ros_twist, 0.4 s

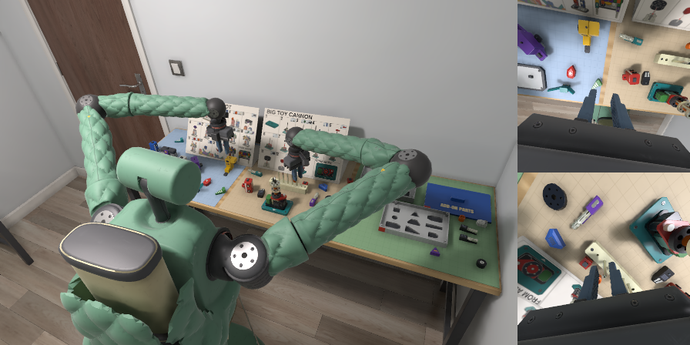R 684 -203 87, 0 0 -100, -82 57 0, 20. L 637 122 212, 0 0 -100, -16 -99 0, 27. Camera -435 -554 1058, 71 34 -62, 36 -93 -10

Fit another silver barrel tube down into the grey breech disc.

right_twist: {linear: {x: 0.000, y: -0.001, z: 0.003}, angular: {x: 0.00, y: 0.00, z: 0.00}}
right_gripper: {position: 0.000}
left_twist: {linear: {x: 0.000, y: 0.000, z: 0.000}, angular: {x: 0.00, y: 0.00, z: 0.00}}
left_gripper: {position: 0.027}
